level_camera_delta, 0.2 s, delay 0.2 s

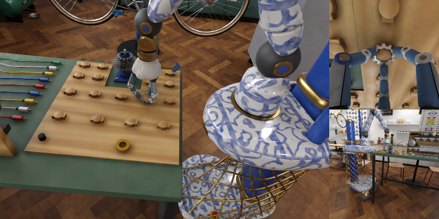R -23 508 572, 0 100 0, -47 -1 -88, 36, tips 0 -25 147, 24 13 147, -23 13 147. Base. Camera 1401, 5 71 70, 100 -8 0

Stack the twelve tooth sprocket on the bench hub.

R499459503500496500485t500508497i488494495m511493495 B500500500
